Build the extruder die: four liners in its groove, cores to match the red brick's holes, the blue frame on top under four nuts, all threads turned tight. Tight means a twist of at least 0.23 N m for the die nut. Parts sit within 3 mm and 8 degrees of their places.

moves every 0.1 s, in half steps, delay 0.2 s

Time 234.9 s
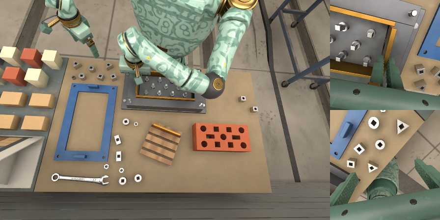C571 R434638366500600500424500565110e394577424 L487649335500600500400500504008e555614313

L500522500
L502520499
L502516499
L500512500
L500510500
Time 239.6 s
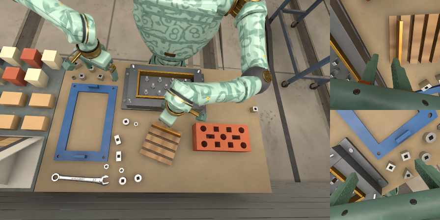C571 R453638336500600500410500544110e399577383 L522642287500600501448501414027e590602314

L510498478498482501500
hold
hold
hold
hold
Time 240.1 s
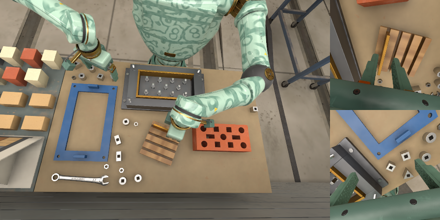C571 R453638336500600500410500544110e400577383 L523641280500600500463500407027e589600314

hold
L505500503
hold
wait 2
L490522508
L477544512
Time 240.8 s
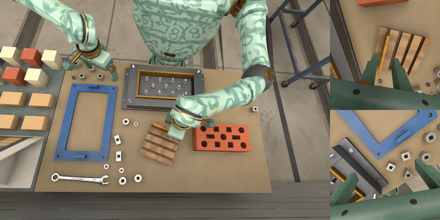C571 R453638336500600500410500544110e400577383 L524641280500600500463500407027e589600314

L475556513
L480556511
L492552509
L499542504
L501524504
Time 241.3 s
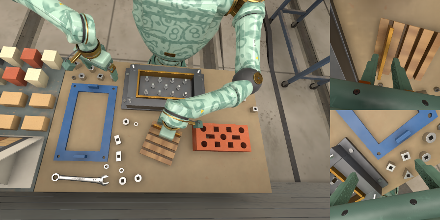C571 R453638336500600500410500544110e400577383 L518654282500600500463500407027e585609316

L503510503
hold
L503500503500500500474
hold
hold
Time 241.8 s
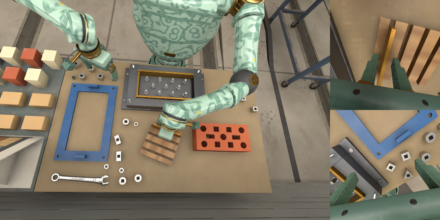C571 R453638336500600500410500544110e400577383 L518658282500600500463500407008e584611316

hold
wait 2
L503470503
L504440505499504503500
R503500503 L511418513499522503500
L520414529498540501500
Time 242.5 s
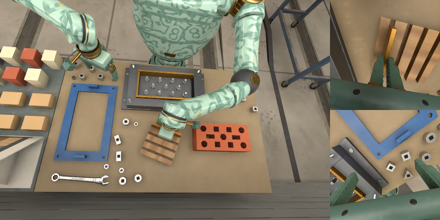C571 R453638336500600500410500544110e399577383 L518652283500600500462500408008e585607315

L538436557499554498500
L555466583500560500500e549496501
L566484598500562500500e558510504
L568488604502562499500
L568490604501562497500
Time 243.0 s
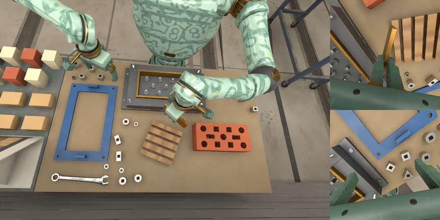C571 R453638336500600500410500544110e399577383 L528638299499600499423498436008e600603315

L567490602501562497500
L567490600501562497500
L563490595502558499500e533484510
L551492578500546500500e523486507
L538494557500534500500e509490503
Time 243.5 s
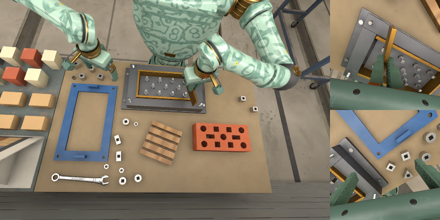C571 R453638336500600500410500544110e399577383 L546635325499600499401499487008e618601319

L521498531502520499500e495492497
L510500511
hold
hold
hold
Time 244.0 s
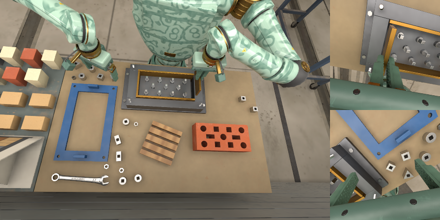C571 R453638336500600500410500544110e399577383 L550635333499600500400499503008e622601321

L500506500504500499500
L497516499510500499500
L499520498516500499500
L501520497517500501500
L503518497
L504516499503500501500
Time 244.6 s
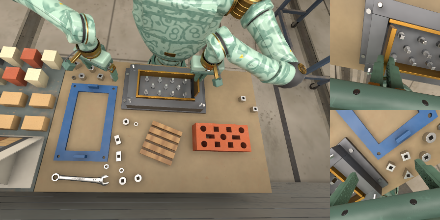C571 R453638336500600500410500544110e399577383 L550638332501600509400500503008e621605322

L502512499
L501506497498500501500
L503506501490500501500
L504512505481500500500
L504518505481500500500
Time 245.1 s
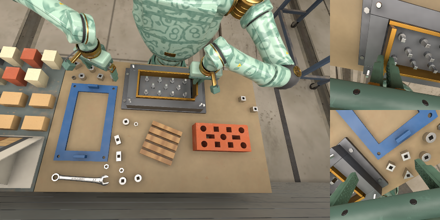C571 R453638336500600500410500544110e399577383 L550642331500599511400500503008e622608322

L503520503487500500500
L505522503
L509522501
L509524501e486528502
L504524501e483528499
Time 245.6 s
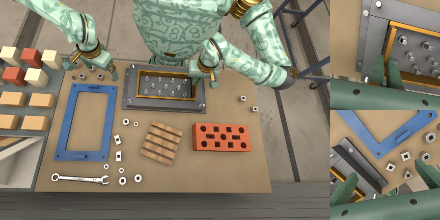C571 R453638336500600500410500544110e399577383 L550647333500600500400500503008e622612323

L503524501
L503522501
L503520501
L503516501
L502512499
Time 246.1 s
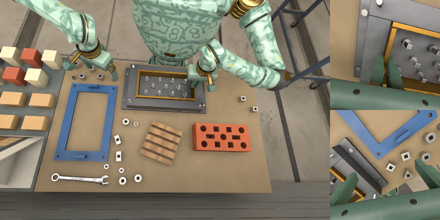C571 R453638336500600500410500544110e399577383 L550654333500600500400500503008e622619326

L502510499
hold
hold
L503500501500500500500
hold
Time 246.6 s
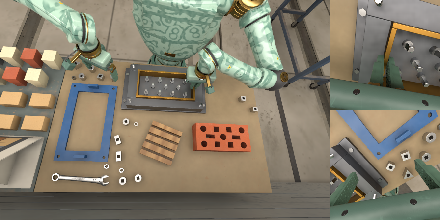C571 R453638337500600500410500544110e399577383 L550656333500600500400500504008e622620326

hold
hold
L503502501500500500510
hold
L503500501
L505482503499500503500
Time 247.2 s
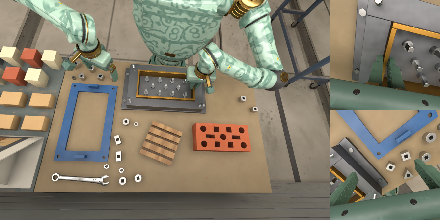C571 R453638336500600500410500544110e399577383 L550656333501600500400501503018e622620326

L507460502499500503503
L532460494
L565472485500498500503
L589492477e567492539
L599508474500500500503e571508555
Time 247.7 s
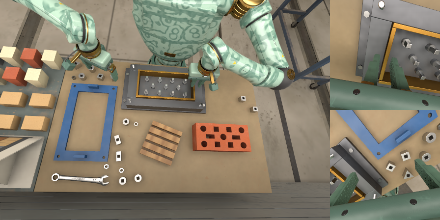C571 R453638336500600500410500544110e399577383 L554648331500600500400500503023e629612328

L601518475e567510562
L601520473500500500503
L601520473500498500500
L603520475499498498503
L603520475
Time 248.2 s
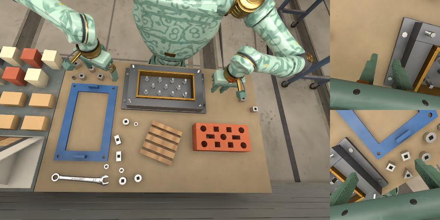C571 R453638336500600500410500544110e399577383 L580650324499600500400499503030e652613349

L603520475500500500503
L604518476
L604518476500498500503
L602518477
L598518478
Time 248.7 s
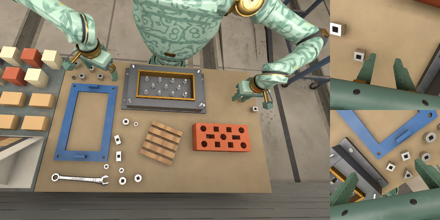C571 R453638336500600500410500544110e399577383 L607654316499600500400499502038e664601367

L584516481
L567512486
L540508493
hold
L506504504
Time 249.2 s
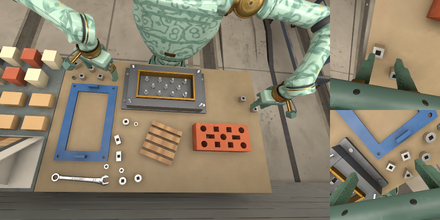C571 R453638336500600500410500544110e399577383 L628657310500600500400500501039e666591373

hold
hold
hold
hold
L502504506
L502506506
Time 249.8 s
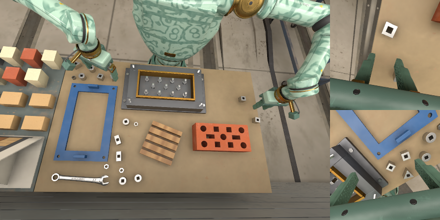C571 R453638336500600500410500544110e399577383 L629657309500600500400500501039e666591373

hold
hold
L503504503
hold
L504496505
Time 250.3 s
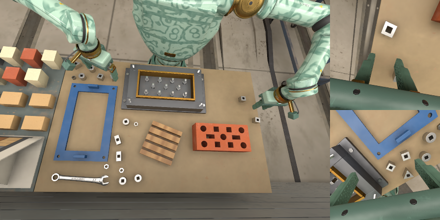C571 R453638336500600500410500544110e399577383 L628658310500600500400500501039e666591373

L504478507
L506460506
L506448506502500499500
L507446508
L506454506
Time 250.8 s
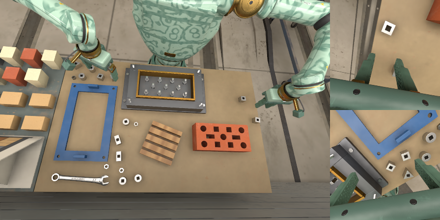C571 R453638337500600500410500544110e399577383 L628649310500600500400500501039e666589374

L506468506
hold
hold
L504506507
hold
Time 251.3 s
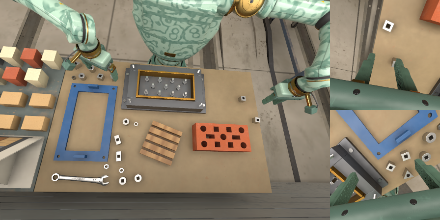C571 R453638336500600500410500544110e399577383 L628641310500600500400500501039e666588374

hold
L506524492501504502500
L508544474501510502500
L508560460500516500500
L505564452498518501500
L503558459498514501500
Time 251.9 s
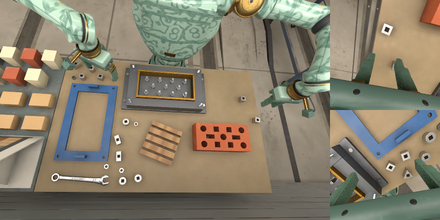C571 R453638337500600500410500544110e399577383 L629647305500600501400500506039e665597369

L505546471498512501500
L504526486
L503510497
hold
hold
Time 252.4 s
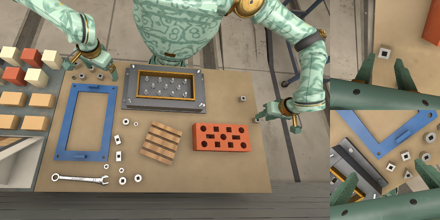C571 R453638336500600500410500544110e399577383 L629657297499600500401499517039e661608364

hold
hold
hold
L506504504
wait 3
L504524505500502500500
L504544505500504500500
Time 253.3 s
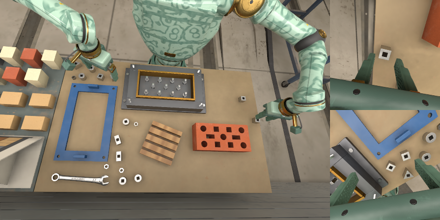C571 R453638336500600500410500544110e399577383 L629657296499600500401500517039e661608364

L504552505500504500500
L503546503
L503530503
hold
hold
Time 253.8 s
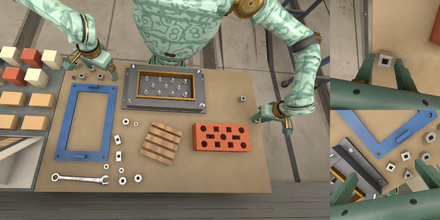C571 R453638336500600500410500544110e399577383 L629667297500600500402500519039e661612364

L503502503500500500480
hold
hold
L503504503500500500492
hold
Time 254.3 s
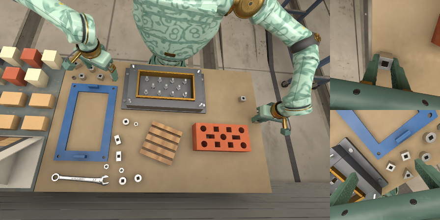C571 R453638336500600500410500544110e399577383 L629668297500600500402500519023e661612364

hold
L501474504501498502500
L497442505
L481416513500496500500
L459406518500496500500
L428422526500494500500
L402448530503494501500
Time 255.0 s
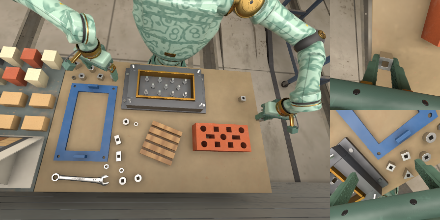C571 R453638336500600500410500544110e399577383 L625653298500600500401500517023e661606362

L387476533503496501500
L379494535501496502500
L377502536501496502500
L377502536501496502500
L375502537501496502500
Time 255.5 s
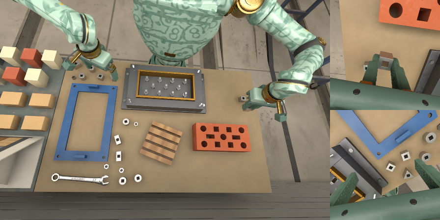C571 R453638336500600500410500544110e399577383 L596643306500600500401500512023e653608348

L377502536499496503500e404506407
L377500534499496503500e393506411
L375500535501496502500
L375500537501496502500
L375502537501494502500
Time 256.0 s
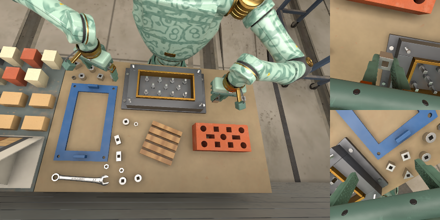C571 R453638336500600500410500544110e400577383 L563643315500600500400500508023e630609327

L379502535e361492449
L387502533499496503500e365496462
L414512526499496503500e394506480
L447520517
L476516510
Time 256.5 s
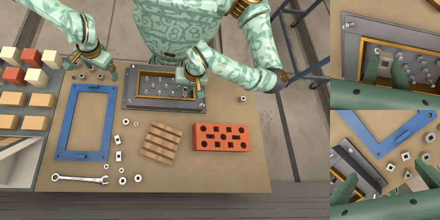C571 R453639336500600500410500544110e400577383 L531643323501600500400501504023e601607316

hold
hold
hold
hold
hold
hold
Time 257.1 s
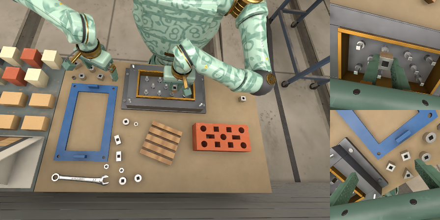C571 R453638336500600500410500544110e399577383 L526646325500600500400500504023e598609316

L502500499
hold
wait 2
L504514505
L502526508
L502524506
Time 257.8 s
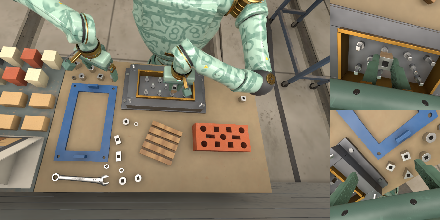C571 R453638336500600500410500544110e399577383 L526647325500600500400500504023e598610316

L503516503
L503510501
L503510501
L503514501
L503518503
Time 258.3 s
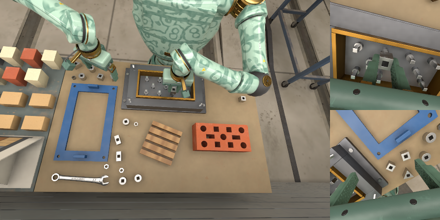C571 R453638336500600500410500544110e399577383 L525651325500600500400500504023e598614317

L503520503
L503522501
L503520501
L503514501500498500500
L503508503
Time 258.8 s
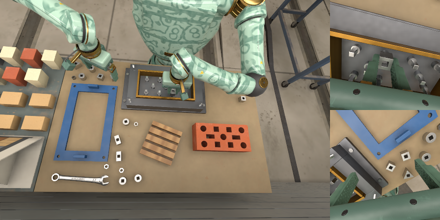C571 R453638336500600500410500544110e399577383 L526656325500600500400500504023e598618319

hold
hold
L503502501
hold
hold
hold
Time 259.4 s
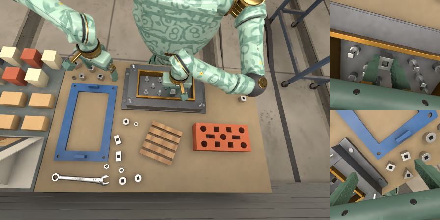C571 R453638337500600500410500544110e399577383 L526656325500600500400500503023e598618319

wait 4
L503502501500500500510
L503502501500500500508
L503496503
L503474503
L511456503
L540456501501502502500
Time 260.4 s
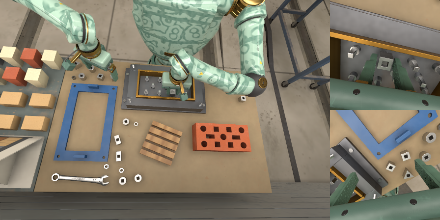C571 R453638336500600500410500544110e399577383 L526655325500600500400500503031e598616318

L571468500
L593488501500502500503e570492513
L603504500e580506524
L605512499e583510534
L608514501e583508542
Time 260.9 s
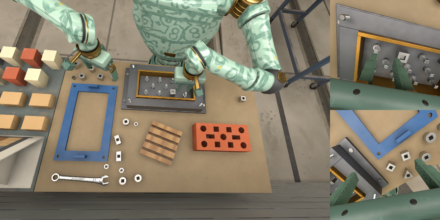C571 R453638336500600500410500544110e399577383 L541647325499600500400499504034e617611321

L608514501502502499500e584506550
L608514501e580504558
L608514501499502498503
L608516501
L608516501
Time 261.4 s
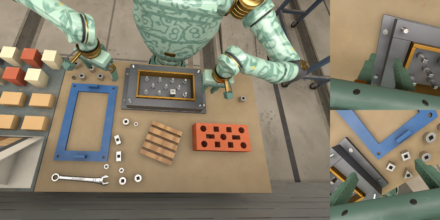C571 R453638336500600500410500544110e399577383 L569649325499600500400499506034e644612339

L609514500502500499500
L609514500
L608516502
L608516502500502500503
L600516503
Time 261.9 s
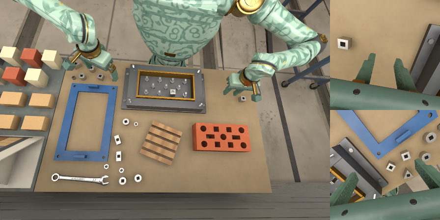C571 R453638336500600500410500544110e399577383 L597652324499600500400499506037e663601365

L575522503500502500500
L545530502
L522522503
hold
hold
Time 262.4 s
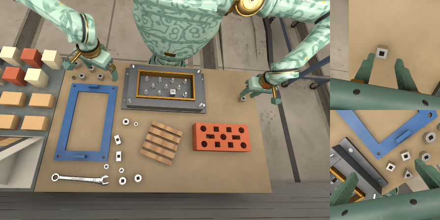C571 R453638337500600500410500544110e399577383 L616657323500600500400499507040e667587376

hold
hold
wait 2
L504506505
hold
hold
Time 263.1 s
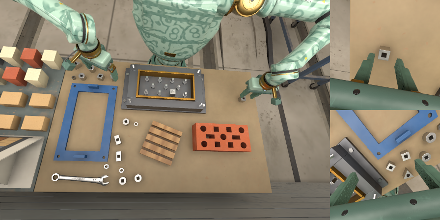C571 R453638336500600500410500544110e399577383 L616658324500600500400500508040e667587376

hold
L506512504500496500500
L506520506500492500500
L506530506500492500500
L506538504
L505538503
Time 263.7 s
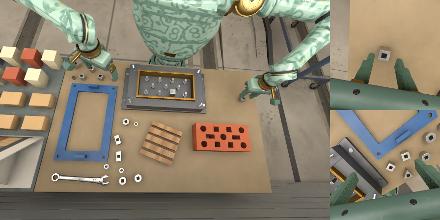C571 R453638336500600500410500544110e399577383 L616660324500600500400500504040e667588376

L505534503
L504522505
hold
hold
L505502503500500500478
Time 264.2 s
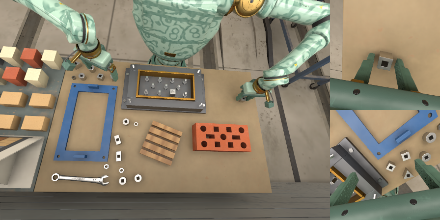C571 R453638336500600500410500544110e399577383 L616668324500600500400500503040e666590375

hold
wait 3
L505504503500500500492
hold
hold
L503504503
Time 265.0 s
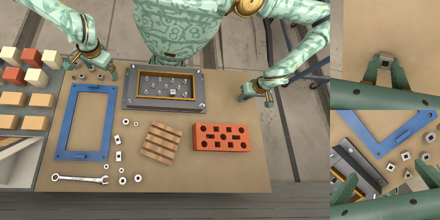C571 R453638336500600500410500544110e399577383 L616667324500600500400500503023e666591375

L503500503
L503476503
L501446504499500503500
L487424504
L468418506
L441438505502500499500
L417462502
